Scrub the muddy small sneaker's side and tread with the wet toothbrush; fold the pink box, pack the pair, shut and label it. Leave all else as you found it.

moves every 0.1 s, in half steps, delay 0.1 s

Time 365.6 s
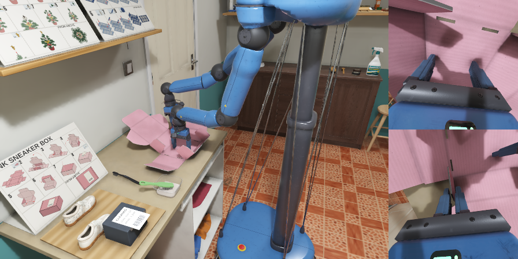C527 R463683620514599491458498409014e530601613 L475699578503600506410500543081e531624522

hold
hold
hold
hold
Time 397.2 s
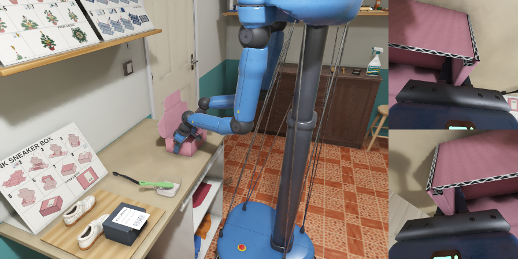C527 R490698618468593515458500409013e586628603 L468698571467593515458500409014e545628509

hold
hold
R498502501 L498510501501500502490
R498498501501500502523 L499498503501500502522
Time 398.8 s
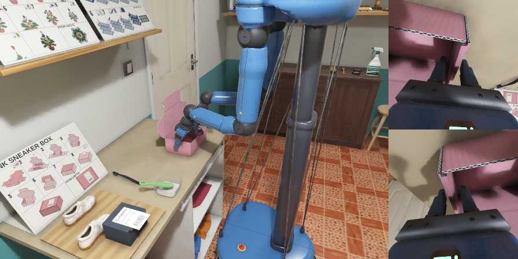C527 R492689617467593516458500409036e591628602 L470689570466593515458500409036e548628506

hold
R502500499
hold
hold
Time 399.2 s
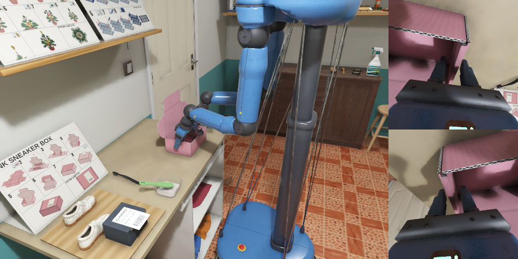C527 R492689617467593516458500409036e591628602 L470689570466593515458500409036e548628506

hold
R513458495 L514458492499502498500
R528414490498498496500 L527416482498504496500
R545396494497498493500 L535396470498502494500
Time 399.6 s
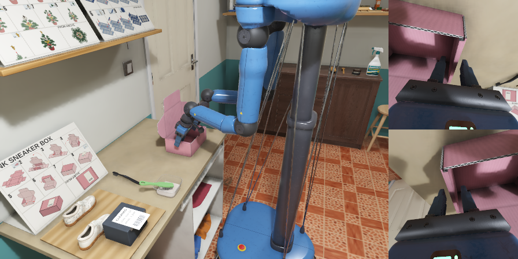C527 R494683616467593515458500409036e593628602 L472682568467593515457500410036e549628505

R554394499497500493500 L536394461497498493500
R546412502498502494500 L529412462497498493500
R535440505498502494500 L520440470
R517470504 L509470485497500497500
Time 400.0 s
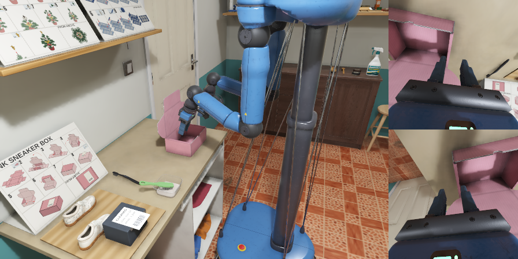C527 R505662616471595513458500409036e598628602 L479662561471595514457500410036e553628502

hold
R500498500 L500498500
hold
hold
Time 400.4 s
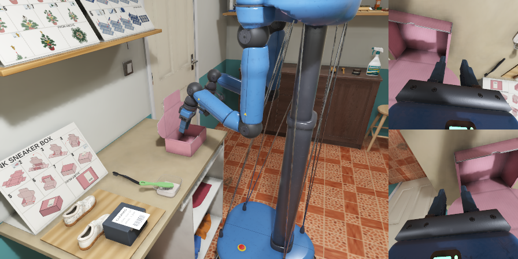C527 R506660616472595513457500410036e598628602 L479660560472595513457499410036e553628501

L500500500 B500505501
R500500500 B500515504
B501526508
B501535511
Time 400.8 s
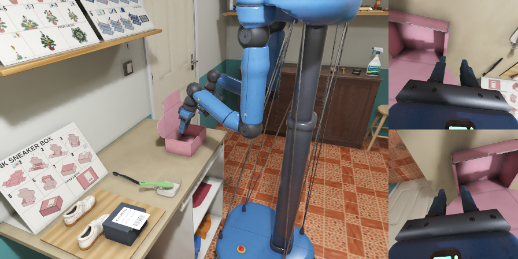C527 R504660612472595512458499409036e597628599 L478659556471595512458499409036e552628499

B501543513
B501549514
B501552515
B501553516
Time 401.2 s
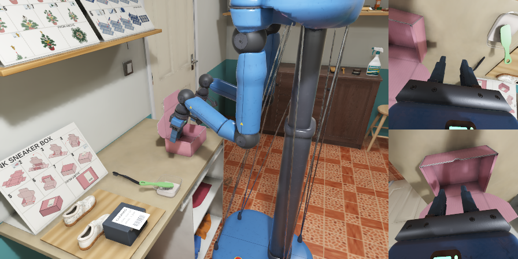C527 R492660589472595512462500408036e586628583 L468660532471595511462499408036e546628481

B501552516
B501550515
B501545514
B501538512
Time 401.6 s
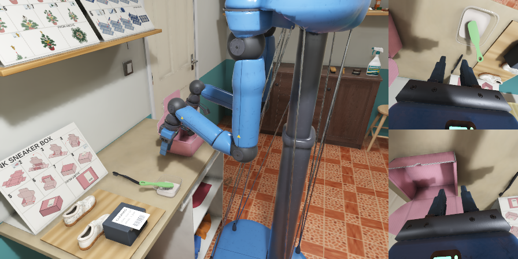C527 R480660564471595510466500406036e575628561 L459660505471595510466500406036e539628457

B501530509
B500520506
B500509503
B501506502
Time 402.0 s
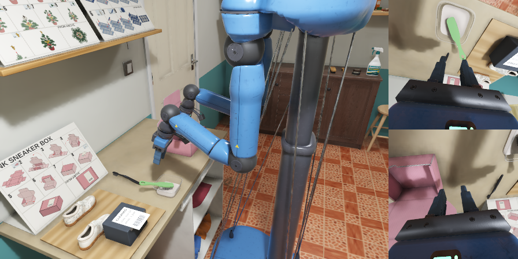C527 R475660550471595510469501405036e568628548 L455660491471595510469500405036e536628443

B502513504
B504525508
B506536511
B507545514
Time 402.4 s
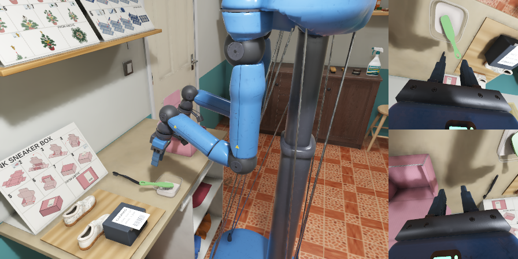C527 R471660544470595508471499404036e565628543 L453659484470595508470498404036e534628437

B507552516
L500500496502500499500 B508556517
B508556517
B507554516
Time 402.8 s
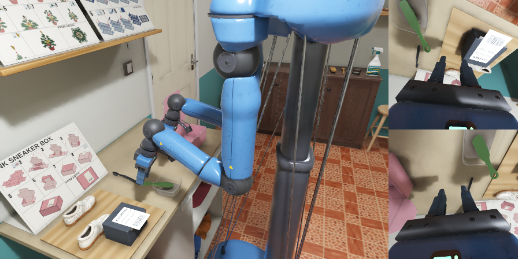C527 R457660515470595508475500403036e553628522 L442660455470595508475500403036e526628415

B507550515
B507544514
B505535512
B503525508
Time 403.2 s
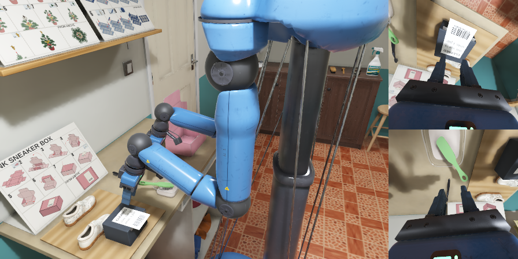C527 R447660491470595507480500402036e541628501 L435660430470595507480500402036e521628393

B502513504
B502507502
B504512504
B507524507
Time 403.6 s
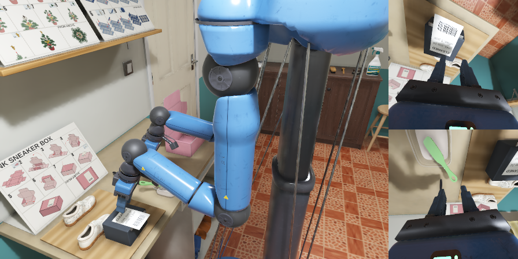C527 R445660484470595506481500402036e538628494 L433659423470595506481500402036e519628385

B510536511
L492504482 B513547514
B515554517
B516558518
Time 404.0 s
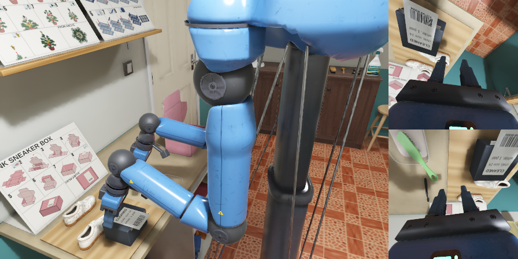C527 R435660464469595504485500401036e530628480 L426659403469595504485500401036e514628371

B516557517
B515555516
B513549516
B512542514
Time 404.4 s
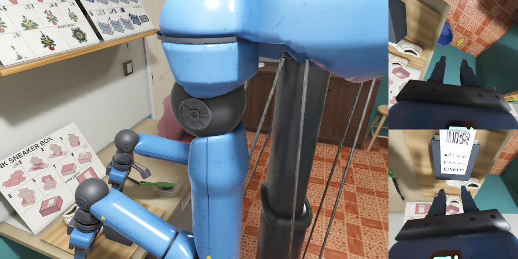C527 R423660434469595503490500400036e516628455 L417660372469595503490500401036e506628345

B509531510
B506520506
hold
hold
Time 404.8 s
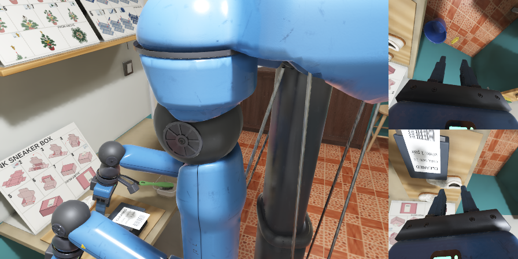C527 R417660418469595503493501400036e509628440 L413660356470595503493501400036e503628330

hold
hold
hold
hold
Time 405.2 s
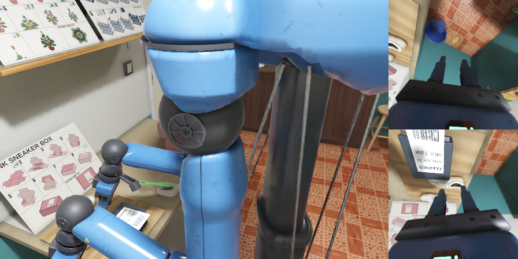C527 R418660421469595502493500400036e509628440 L413659359469595502493499400036e503628330

hold
hold
hold
hold
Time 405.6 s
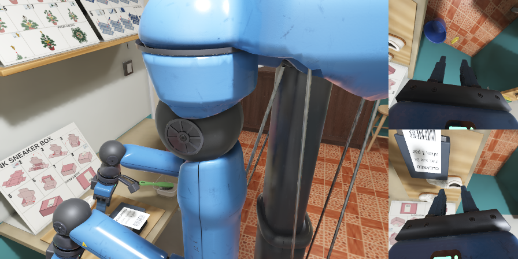C527 R417660420469595502493500400036e509628440 L413660357469595502493500400036e502628330

R500502500 L500500500
R499512498e500512500 L499512498e500512500
R499526498e500528500 L499528498e500528500
R500534500e500538500 L499536498e500538500
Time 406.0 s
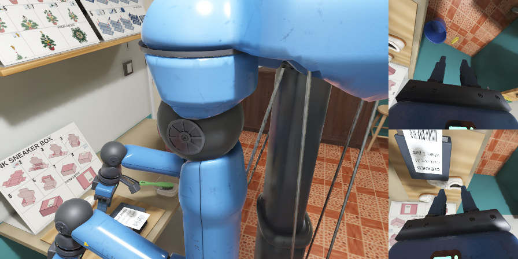C527 R417662420469595502493500400036e509629440 L413662358469595502493500400036e503629330

R500530500e500534500 L500530500e500534500
R500518500e500520500 L501518502e500520500
hold
hold
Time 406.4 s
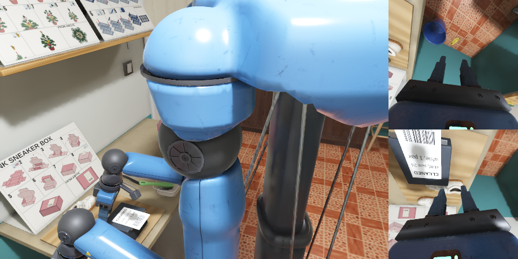C527 R417667420469595502493500400036e509636440 L413667358469595502493500400036e502636330

hold
hold
hold
R485504511496518500503
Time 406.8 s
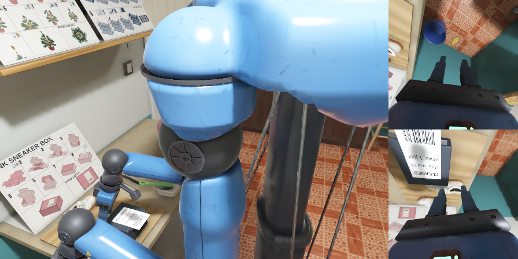C527 R417667420469595502493500400036e509636440 L413667358469595502493500400036e503636330

R470510521488538498507
R459514530484554498500
R447514535484564498506
R444516537483568496500
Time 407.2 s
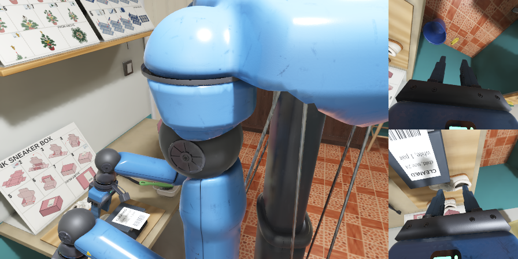C527 R410670425471596503461491408049e504636439 L413667358469595502493500400036e503636330

R444516537481568497504
R445516538481568497500
R445516538483568496505
R443516539484570494500
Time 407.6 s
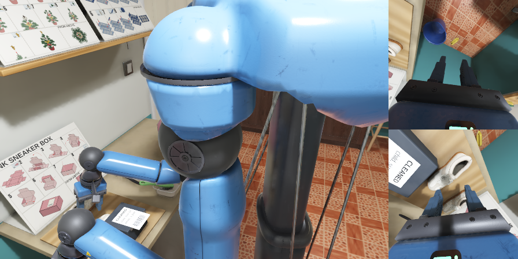C527 R397674434476597504420483442058e491635438 L413667358469595502493500400036e503636330

R443516539484570494505
R443516539486568493500
R442516537487568490505
R444514537487568486500
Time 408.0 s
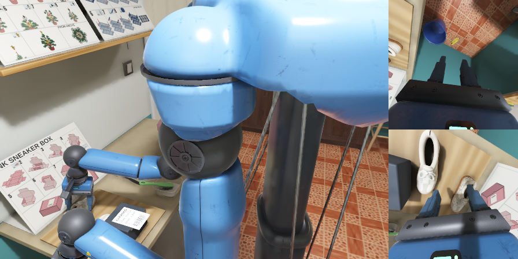C527 R384678442484599503401484494068e475631439 L413667358469595502493500400036e503636330

R448514537490566482500
R460512530493552483500
R472508521496536486500
R487502510499520492500
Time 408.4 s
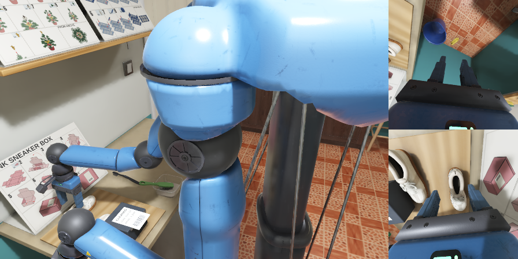C527 R374681450498600500407498538068e457622443 L413667358469595502493500400036e503636330

R497498503499506498503
hold
hold
hold
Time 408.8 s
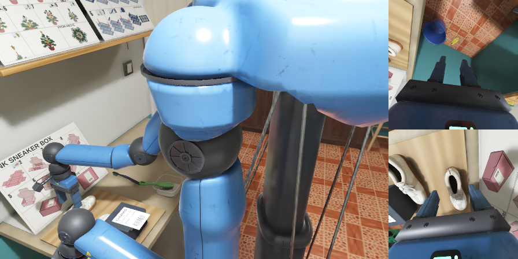C527 R373681451500600500410500543071e452619444 L413667358469595502493500400036e503636330

hold
hold
hold
R501498497
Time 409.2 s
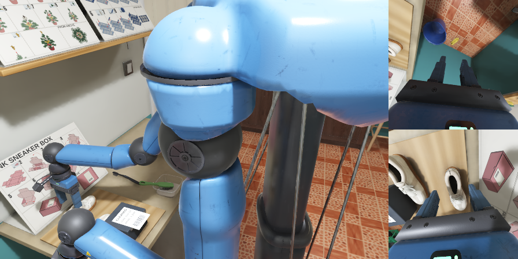C527 R373681450500600500410500543071e452619444 L413667358469595502493500400036e503636330

R500498496
R499500498
hold
hold
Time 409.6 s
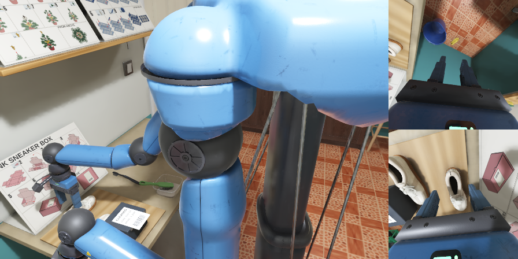C527 R373681450500600500410500543071e452619443 L413667358469595502493500400036e503636330

hold
R500524500
R499552498500498500500
R497560499
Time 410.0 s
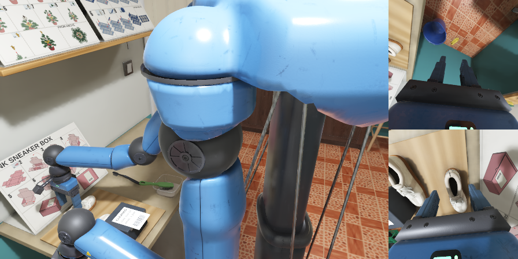C527 R373685450500600500410501543071e452618444 L413667358469595502493500400036e503636330

R498558501501498502500
R498552501
R500544500
R502524499
